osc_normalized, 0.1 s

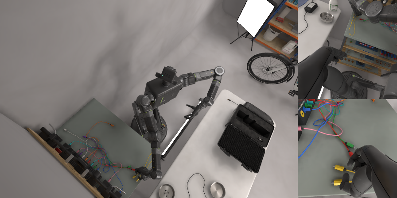R 476 -520 38, 13 -53 -84, -99 0 -16, 9, tips 18 30 106, 18 64 107, 6 43 74, -10 40 67, -21 39 59. L 237 135 257, -63 -41 -66, -71 65 27, 96, tips 15 12 123, 21 -106 124, 4 -106 125, -13 -107 122, -28 -104 102. Base. Camera 539 -696 1720, -35 35 -87, 53 84 13

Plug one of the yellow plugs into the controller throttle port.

[-0.022, -0.044, -0.043, 0.005, 0.004, 0.006, 0.91, 0.000, 0.000, 0.000, 0.001, -0.009, -0.005, 0.000, 0.000, 0.000, 0.000, 0.000, 0.000, 0.000, 0.000, 0.000, 0.000, 0.000, 0.000, 0.000, 0.000, 0.000, -1.00, 0.000, 0.000, 0.000, 0.000, 0.000, 0.000, 0.000, 0.000, 0.000, 0.000, 0.000, 0.000, 0.000, 0.000, 0.000, 0.000, 0.000, 0.000]
